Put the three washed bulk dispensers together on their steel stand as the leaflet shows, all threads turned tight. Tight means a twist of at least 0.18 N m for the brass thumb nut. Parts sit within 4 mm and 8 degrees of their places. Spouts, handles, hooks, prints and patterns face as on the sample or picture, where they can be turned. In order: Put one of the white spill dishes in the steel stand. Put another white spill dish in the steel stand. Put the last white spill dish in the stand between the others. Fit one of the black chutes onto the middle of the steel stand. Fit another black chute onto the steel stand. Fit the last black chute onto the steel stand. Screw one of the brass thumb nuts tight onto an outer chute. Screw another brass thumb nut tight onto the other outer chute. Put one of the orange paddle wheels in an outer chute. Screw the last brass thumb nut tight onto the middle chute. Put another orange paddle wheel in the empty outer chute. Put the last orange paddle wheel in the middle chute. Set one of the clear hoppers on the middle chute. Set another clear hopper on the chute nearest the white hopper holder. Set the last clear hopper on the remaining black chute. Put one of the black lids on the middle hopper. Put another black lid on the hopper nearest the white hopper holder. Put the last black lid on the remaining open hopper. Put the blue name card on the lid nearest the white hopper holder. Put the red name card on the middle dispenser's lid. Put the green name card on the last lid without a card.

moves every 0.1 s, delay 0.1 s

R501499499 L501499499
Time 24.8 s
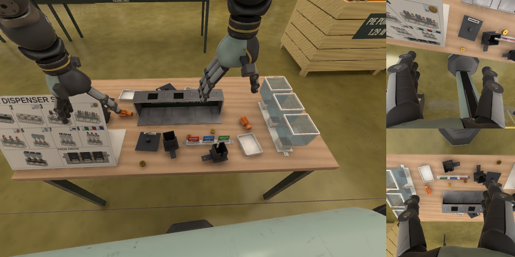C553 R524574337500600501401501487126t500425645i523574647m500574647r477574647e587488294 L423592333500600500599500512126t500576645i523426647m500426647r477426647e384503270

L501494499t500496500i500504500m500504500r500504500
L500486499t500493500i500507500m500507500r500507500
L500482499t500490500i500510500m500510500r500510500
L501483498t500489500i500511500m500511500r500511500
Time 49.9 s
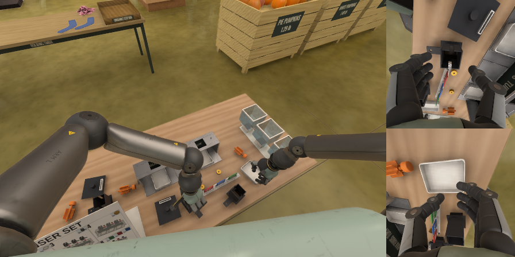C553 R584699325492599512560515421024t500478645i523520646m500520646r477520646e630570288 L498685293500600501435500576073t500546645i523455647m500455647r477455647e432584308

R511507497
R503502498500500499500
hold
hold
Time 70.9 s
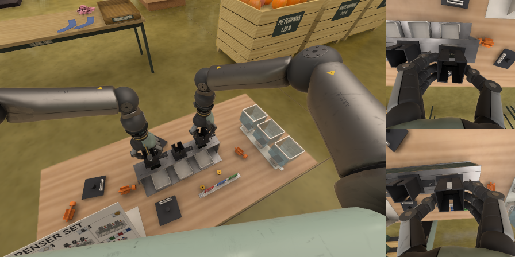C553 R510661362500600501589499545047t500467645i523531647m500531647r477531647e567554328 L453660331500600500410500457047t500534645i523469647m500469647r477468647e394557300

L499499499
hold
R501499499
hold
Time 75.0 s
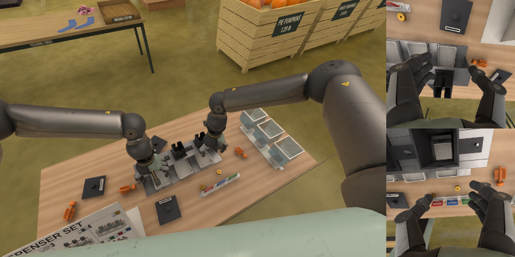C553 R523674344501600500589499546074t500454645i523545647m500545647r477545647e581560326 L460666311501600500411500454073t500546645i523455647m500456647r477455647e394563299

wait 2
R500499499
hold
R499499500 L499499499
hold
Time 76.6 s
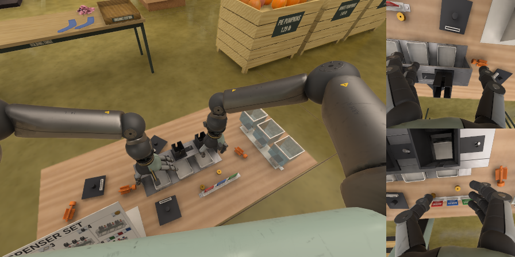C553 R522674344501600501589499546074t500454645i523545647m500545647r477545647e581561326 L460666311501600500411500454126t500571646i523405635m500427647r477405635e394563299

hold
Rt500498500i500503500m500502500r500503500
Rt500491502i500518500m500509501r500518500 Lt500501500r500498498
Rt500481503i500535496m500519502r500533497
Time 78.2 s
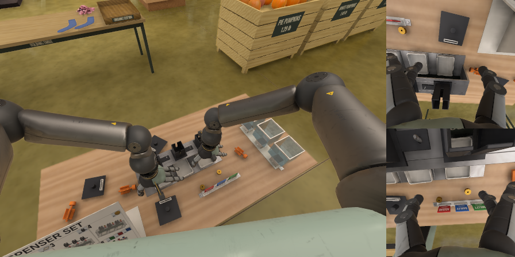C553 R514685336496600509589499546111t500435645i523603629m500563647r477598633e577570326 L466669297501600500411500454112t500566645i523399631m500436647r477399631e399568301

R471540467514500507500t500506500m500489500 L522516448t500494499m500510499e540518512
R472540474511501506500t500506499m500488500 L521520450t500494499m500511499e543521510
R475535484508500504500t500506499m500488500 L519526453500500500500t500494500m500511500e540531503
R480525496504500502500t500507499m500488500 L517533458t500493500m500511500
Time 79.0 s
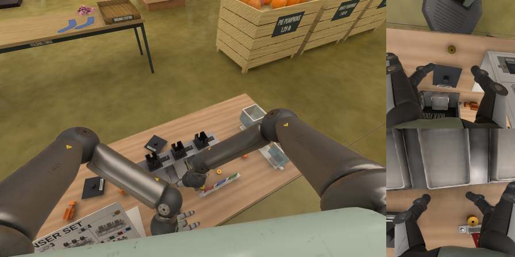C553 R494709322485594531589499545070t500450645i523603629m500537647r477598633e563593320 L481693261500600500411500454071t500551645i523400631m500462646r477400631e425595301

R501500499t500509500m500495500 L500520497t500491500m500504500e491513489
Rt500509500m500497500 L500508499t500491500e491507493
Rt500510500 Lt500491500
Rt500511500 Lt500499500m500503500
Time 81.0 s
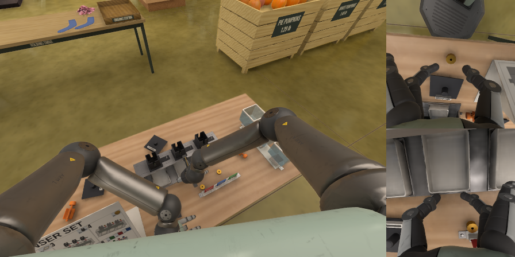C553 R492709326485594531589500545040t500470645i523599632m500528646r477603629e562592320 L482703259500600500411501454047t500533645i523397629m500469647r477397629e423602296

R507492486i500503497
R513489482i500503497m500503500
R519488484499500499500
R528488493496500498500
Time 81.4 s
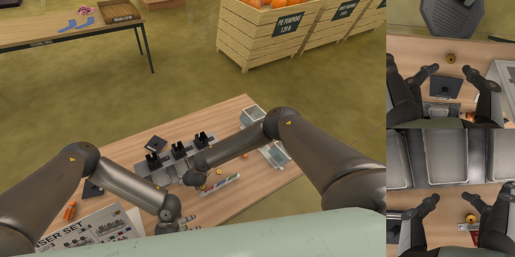C553 R496707322485594531589500545045t500468645i523599632m500531646r477603629e565591320 L482703259501600500411501454047t500533645i523397629m500469647r477397629e423602296

R538489505493500496500
R545490514489500494500
R549490519486500493500
R549492521486500493500
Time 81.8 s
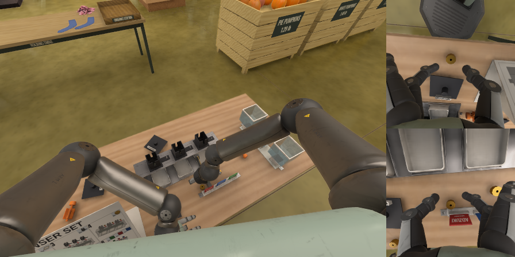C553 R511702323490597521589499545046t500467645i523600632m500531646r477603629e576584322 L482703259500600500411501454047t500533645i523397629m500469647r477397629e423602297

R547495521488500494500
R539500519491500495500
R527507515495500497500
R514509509497500498500
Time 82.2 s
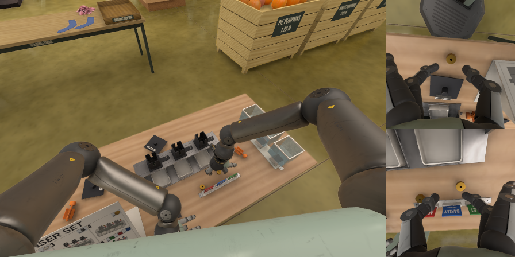C553 R531701332499600503589500545046t500467645i523600631m500531646r477603629e585576322 L481703259500600501411501454047t500533645i523397629m500469647r477397629e422602296

R505504503499500499500
hold
R500499499
hold
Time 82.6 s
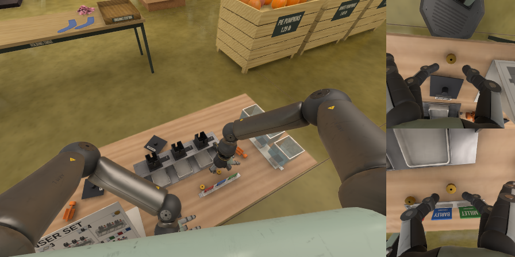C553 R535703334500600501589499545046t500467645i523600631m500531646r477603629e586577321 L482703259500600500411501454047t500533645i523397629m500469647r477397629e423602296

R501503499t500504500i500503498m500497500 L500503499t500496500m500503500
R501509499t500506500m500495500 L500510498t500495500m500505500e495507494
R501514499 L499515497499500500500t500495500e489512488
R501517498t500506500m500495500 L499518498t500495500m500505500e489513487
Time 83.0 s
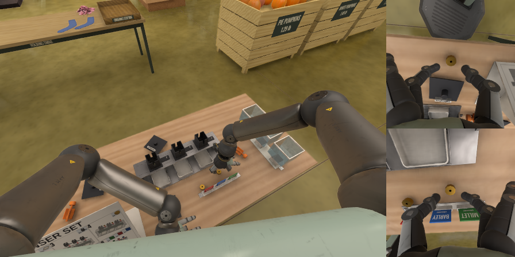C553 R536706334500600501589499545040t500471645i523602630m500528646r477603629e585578321 L481706259500600500411500454041t500530645i523397629m500472647r477397629e422604295

R500516498t500506500m500495500 L499517499t500494500m500505500
R500513499t500506500m500495500 L500514499m500505500
R500509499t500506500m500495500 L500508499t500495500m500505500
Rt500506500m500495500 L500503499t500495500m500505500
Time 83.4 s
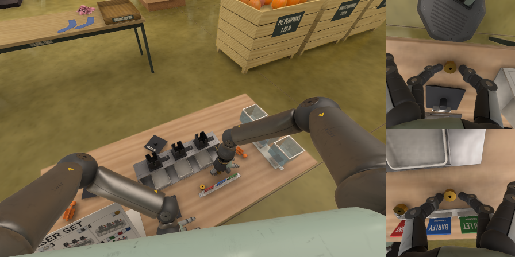C553 R536713334500600501589499545028t500477645i523602629m500523646r477603629e583582320 L481712259500600500411500454030t500525645i523397629m500477647r477397629e420608291

Rt500501500m500495500 Lt500495500m500505500
Rm500495500 Lt500495500m500505500
Rt500503499m500497499 Lt500497500m500501500
Rt500509497i500497503m500491496r500497503 Lt500495498i500502501m500507497r500502502
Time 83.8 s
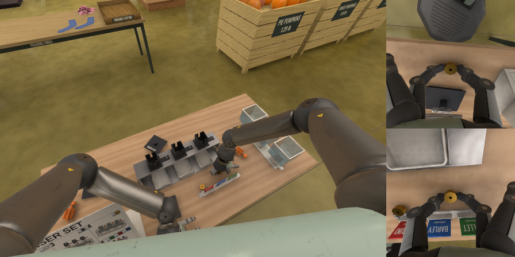C553 R536713334500600501589499545022t500479645i523603629m500519647r477603629e583583320 L482713259500600500411500454023t500521645i523397629m500480647r477397629e420608291

Rt500513495i500494505m500485493r500494505 Lt500491496i500506505m500515494r500506505
R499493500500501500500t500514495m500482493 L499493500500501500500t500487495i500506505m500520492
R499481501500504500500i500494505r500494505 L499481502500503500500i500506505r500506505
R500467505500512500500i500494505r500494505 L499469511500507500500i500506505r500506505e498480515
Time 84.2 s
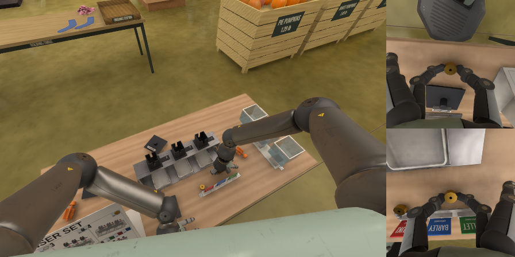C553 R536711334500600501590500544019t500481644i523597634m500518646r477597633e583583320 L481711259500600499411500455020t500520645i523402633m500482646r477402633e419608291

R502456509500521500500i500493505r500493505 L497460523500513500500i500507505r500506505e498469523
R504453513500527500500m500482493r500493505 L497458536500519500500i500507504r500507505e496461525
R504457515500531500500i500495503r500494504 L497462545500524500500i500507504r500507504e494457523
R503463518500534500500i500494504r500494504 L498468551500528500500i500507504r500504503e494456520
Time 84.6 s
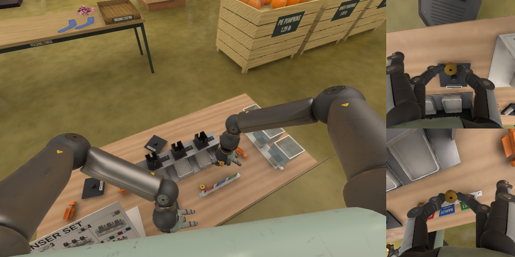C553 R537693339500600501599500512019t500482644i523590639m500518646r477590639e590574321 L480694271501600500403501477020t500520645i523410639m500482646r477409638e418596299

R501469519499534500500i500493504 L498473552500532501500i500507504r500505503
R498471522499534500500 L498475552500534501500i500507504r500506503
R495474523500533500500 L497477551500535500500i500506503r500502501
R492476526500533499500i500497501 L496478551500535500500i500506503r500502501
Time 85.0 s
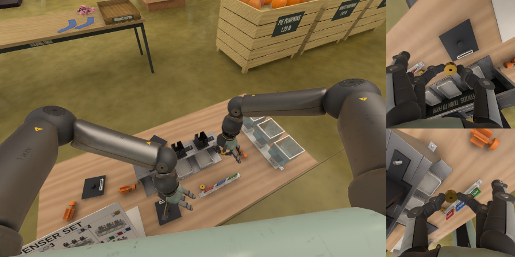C553 R537680348500600501592500461019t500482644i523583643m500518646r477585642e594568320 L479683294500600500403500525020t500520645i523418643m500482646r477416643e416578306

R487477529500534499500 L494479552500535500500i500504502r500503502e499466507
R481480531500532500500i500497501 L491479554500533500500e498468505
R476485532500528500500i500496501 L488479555501530500500r500502501e497471503
R477494528501522499500 L485483552501526499500e498476502
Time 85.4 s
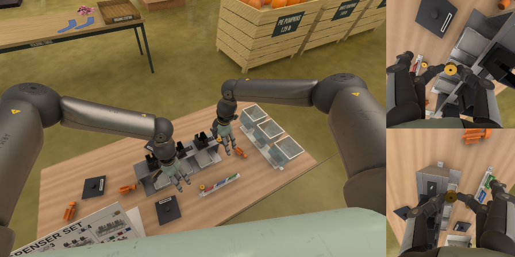C553 R531671361500600500563500422019t500482644i523580644m500518646r477585642e587567323 L476674318500600500428500569020t500520645i523422645m500482646r477418644e414564309

R482503520501516500500 L482487548500521500500
R490507510500509500500 L482495537500515500500
L487504525501511500500r500501500
R500500499501501500500 L491509512501507500500
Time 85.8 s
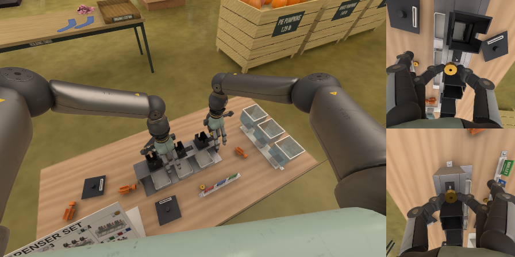C553 R524672369500600500546500411019t500482644i523577645m500518646r477585642e576569325 L469670337500600500451500587020t500520645i523422645m500482646r477418644e414555309

L497505504
Lr500503501
hold
hold
R500505500499499500500 L499505498
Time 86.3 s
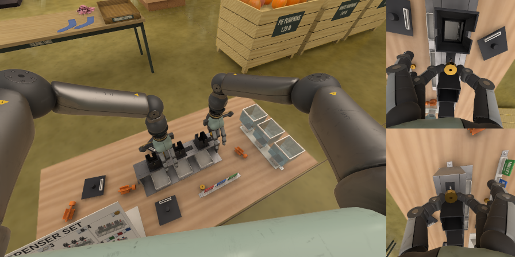C553 R524672369500600501545501411019t500482644i523577645m500518646r477585642e576569326 L468672339500600501454500589020t500520645i523422645m500482646r477421645e414556310

R499510500498499501500 L499510498499500501500
R499513500498500500500 L500513498
R500513500499500500500 L500513499
R500510499 L500510499
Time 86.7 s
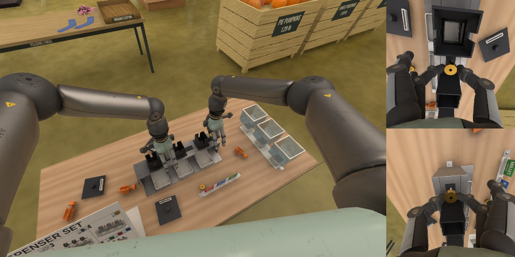C553 R524676370500600499546499411019t500482644i523577645m500518646r477585642e573571326 L468676339500600499454500589020t500520645i523422645m500482646r477422645e416559310

R500506498 L500506499
R500502498
R500500499
L499499498
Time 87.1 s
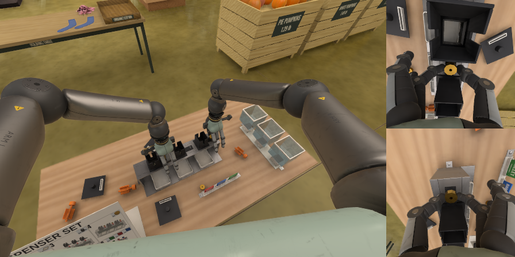C553 R524679370500600498546499411019t500482644i523577645m500518646r477585642e572573326 L468679339500600500454500589020t500520645i523422645m500482646r477422645e417561310

hold
Rt500508497m500485495 L499500498t500491497m500514495
R500501499t500503499m500495498 Lt500497499m500505499
R499501498t500499500m500501500 L499500497t500501500m500499500
R495500491 L494500492
R493499485t500499500 L492499487m500499500
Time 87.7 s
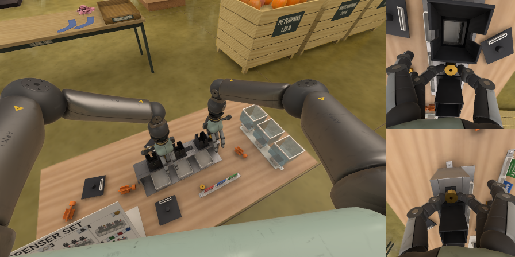C553 R524679370500600499546499411021t500481644i523577645m500520646r477585642e572573326 L467679339500600500454500589022t500522645i523422645m500482646r477422645e416562310

R508498486t500499500m500501500 L509498488t500500499m500498500
R526498490t500500499i500503499m500502500r500502499e521495496 L527498493m500498500e522502507
R529499490m500501500 L529498492t500498499
R520500490t500509497 L521498491t500492498
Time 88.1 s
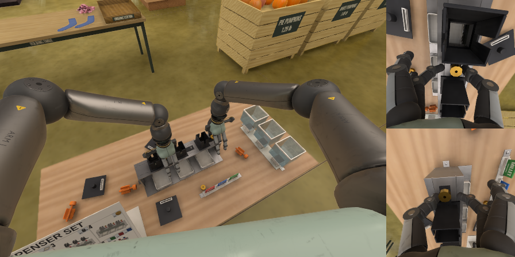C553 R529679366499600499546500411035t500468647i523578644m500521646r477586642e580572324 L472679336499600500454499589035t500533646i523422645m500480646r477422645e420562310

R505501506t500515497 L506499506t500486497
R490501523t500518496 L490500523t500482497
R472499521 L472499522t500487497
R463499508t500502500i500511494m500501500r500504497 L463500509500500499500t500497500i500488494m500499500r500488494
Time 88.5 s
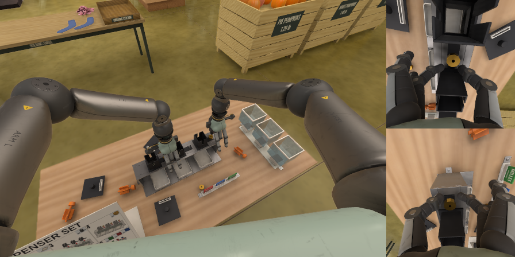C553 R526679373499600498546499411024t500479644i523580644m500521646r477587641e573572326 L469679342499600500454500589025t500522644i523422645m500480646r477422645e419562311

R472499503t500497501i500513492m500499500 L472500504t500502501i500486492r500484491
R484499503i500512493m500488499r500505497 Lt500504501i500486492m500511498
R501500489i500508495m500485498r500505496 L501500491i500491494m500516498
R514500473t500498501m500485497 L514500475m500516497
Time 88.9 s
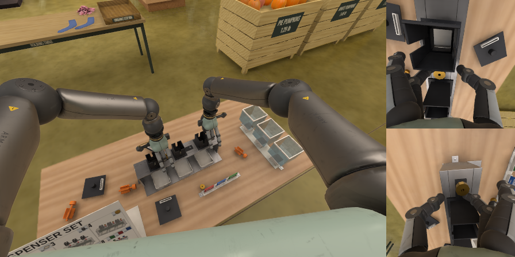C553 R519679374500600498546498411033t500479644i523592637m500529648r477589640e564574327 L462679343500600499455501589033t500522644i523409638m500471647r477408637e415561310

R529499476i500504498m500493498r500506495 L528499476r500498499e513502504
R536497488i500505496m500501500r500509493 L536498488i500495496m500501500r500495496
R529498491i500505496r500509493 L529498491t500499500i500494496m500496501r500494496
R517500490 Lt500491498
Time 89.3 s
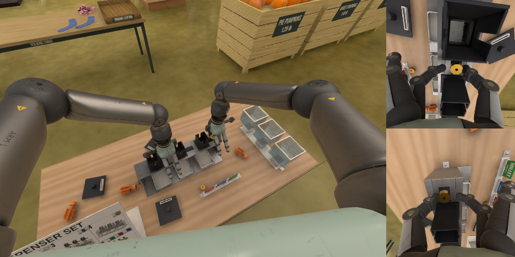C553 R529679366499600499546500411035t500466647i523598633m500519646r477596634e579573324 L472679336499600500454499589033t500533646i523404635m500483645r477404635e419562310

R501500506t500514497i500501499 L499500506t500487498
R487500524t500517496 L485500525t500486497
R471500522 L471499522t500490498
R463500510t500503499i500505495 L463500510t500498500i500499499r500499499
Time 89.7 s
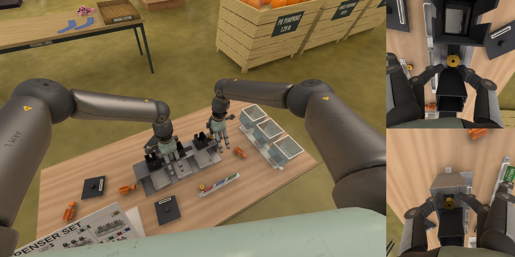C553 R526680373499600499546499411026t500477644i523595635m500521646r477601631e574573326 L470679342500600500455500589026t500522644i523400632m500479646r477400632e419562311

R472500504t500498501i500506495r500501499 L472500504t500502501
R485499503m500489498 L484501504i500498498m500512498
R502499489t500497501m500485498 L502501490m500515498r500499499
R514500474i500504496m500484497 L514500474i500497497m500516497e501499501
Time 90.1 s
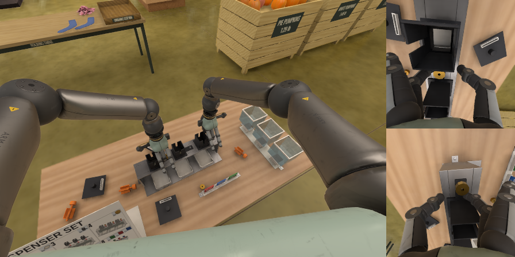C553 R519680373500600498546498411035t500478645i523599633m500530648r477601630e564574327 L462680343500600499455501589035t500522645i523401632m500470648r477399631e415562310

R529499476i500503497m500491498 L528499476i500498498m500512498
R536498487i500503497m500499500 L536498488m500501500r500499499
R528498491m500503501 L529498491m500497501
R517500491t500510498m500504501 L516499489t500492498m500495501
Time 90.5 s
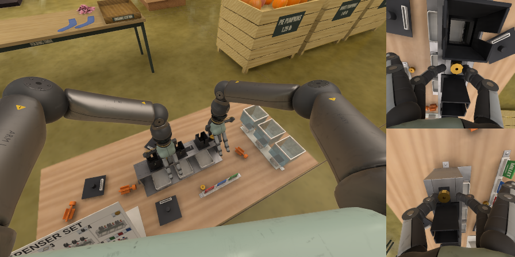C553 R529679366499600499546500411035t500466647i523599633m500518646r477602630e579573324 L473679336500600500454500589032t500533647i523401633m500483646r477399630e418561310

R501500507t500515497 L499500506t500487497
R487500524t500517497 L486500524t500485496
R471499522t500512497 L472499522m500499500
R464499509t500502500r500501499 L464500510t500498500
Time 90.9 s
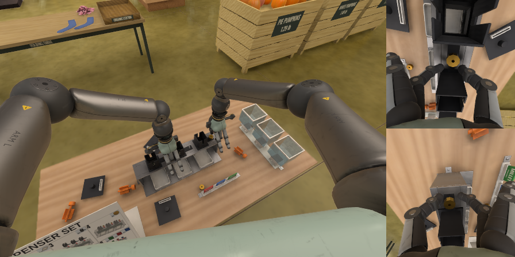C553 R526679373499600498546499411027t500478644i523599632m500522646r477602630e574573326 L470679342500600500455500589026t500523644i523401633m500479646r477398630e419562311

R472500504t500498501 L471500504t500502501
Rt500496501m500489498 Lm500511498
R501500489m500484498 L501501490m500515498
R514500473m500484497e533496497 L513500475m500516497e500499500
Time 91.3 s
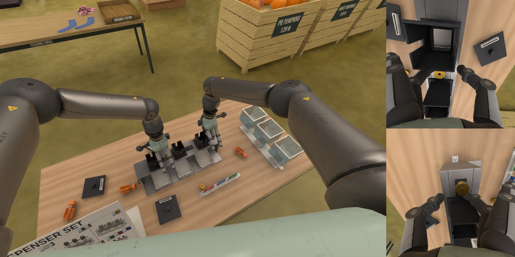C553 R519679374500600498546498411034t500478645i523599632m500529648r477603629e564574327 L462679343500600499455501589035t500522645i523401633m500469648r477398630e415561310

R529499476m500492498 L528499477
R537497487m500501500 L537498487m500501500
R528499491 L529499490i500496496m500497501
R517501491t500510498 Lm500496501
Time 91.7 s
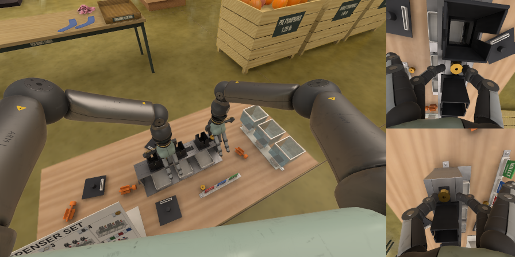C553 R529679366499600500546500411036t500465647i523599632m500519646r477603629e579572324 L473679336500600501454499589034t500533646i523401633m500482646r477398630e418562310

R500501507t500515498 L499500506t500487498i500497498
R486500524t500516497 L486500524t500486497
R471499522 L471500522t500489498i500496496
R464499509t500502499 L463500509t500498499
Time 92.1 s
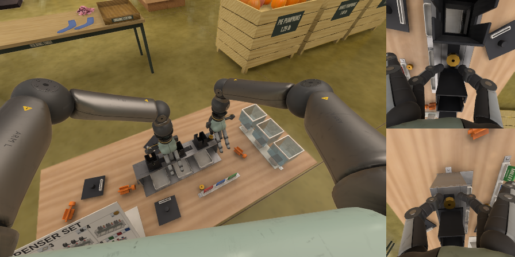C553 R526679373499600499546499411026t500478645i523599632m500521646r477603629e573573326 L470679342500600500455500589027t500523645i523400631m500479646r477398630e419562311

R472500503t500498501 L472500504t500502501i500498498
Rm500488498 Lt500503501m500512498
R502500489t500497501m500485498 L501500490m500515498e499498500
R515500473i500504496m500485497 L513500475m500516497e501498501
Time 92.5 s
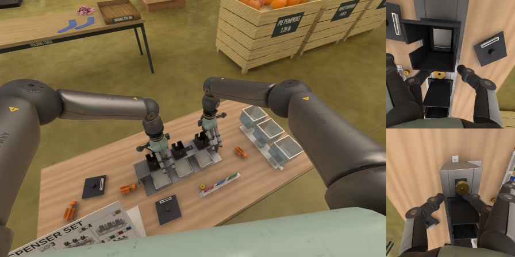C553 R519679374500600498546498411033t500478645i523599632m500529648r477603629e564574327 L462680343500600499455501589036t500523645i523397629m500469648r477398630e415562310

R529499476m500493499 L528499477
R536497488m500501500 L536498488m500501500
R529498492 L529498491m500497501
R516500491t500510498 L517499489t500492498m500496501
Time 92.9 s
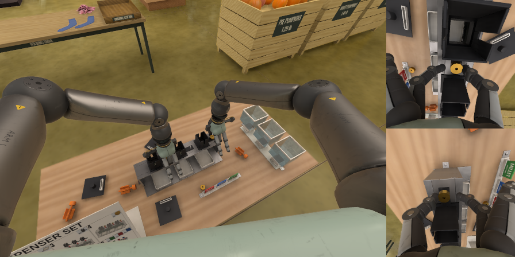C553 R529679366499600499546500411036t500466647i523599632m500519646r477603629e579572324 L473679336500600500454500589033t500533647i523397629m500482646r477398630e418561310

R499500506t500514497 L499499506t500488497
R486500524t500516496 L485499524t500486497
R471500522t500514497 L471499522t500489497m500499500
R464499509t500503499 L464501509t500498500
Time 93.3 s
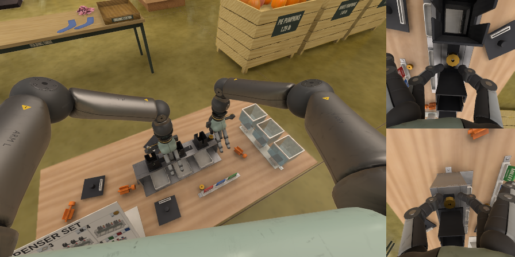C553 R526679373499600498546499411027t500477644i523599632m500521646r477603629e574573326 L470679342500600500455500589027t500523644i523397629m500479647r477398630e419562311

R472500504t500498501m500498500 L472501504t500502501
R485500505m500489498 L485501505m500511498
R500500494m500485498 L499500495m500515498
R509500483m500484497 L508500484m500516497
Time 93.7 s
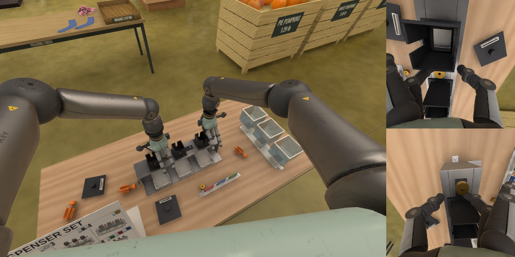C553 R518679374500600498546498411035t500478644i523599632m500531648r477603629e564574327 L462679344500600499455501589036t500523645i523397629m500469648r477398630e415561310

R516499487m500487497 L516499487m500513497
R518498496t500499500m500495499 L518498496e514500504
R512498500m500501500 L514498501m500504499
Rm500502500 Lm500503500
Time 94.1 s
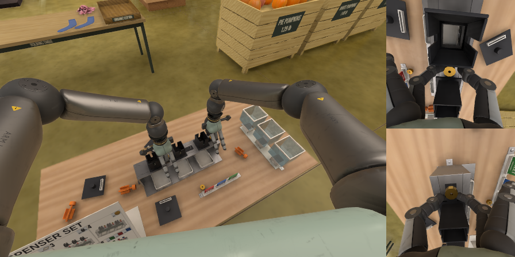C553 R524680369500600498546499411024t500477645i523599632m500519646r477603629e572574326 L467680339500600499455500589024t500523645i523397629m500481646r477398630e416562310

Rm500502500
R500499500m500502501 Lm500502500
R500499499 Lm500501500
R499499497 L499499498
